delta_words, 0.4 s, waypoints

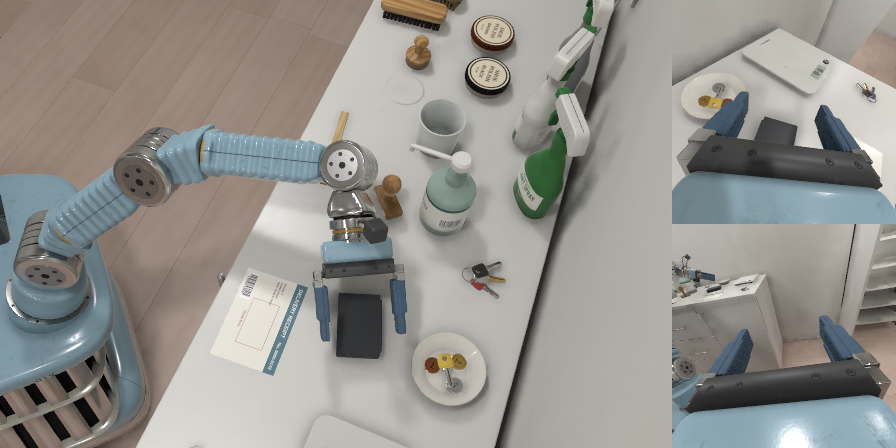R -819 844 96, 94 13 -32, -32 -1 -95, 94. L 77 863 317, 11 45 -88, -99 0 -12, 94. Camera 945, 4 87 49, 100 -5 0

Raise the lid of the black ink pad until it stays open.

R right 0 tipaway 0 L left 1 down 50 near 13 tipaway 0 close 12
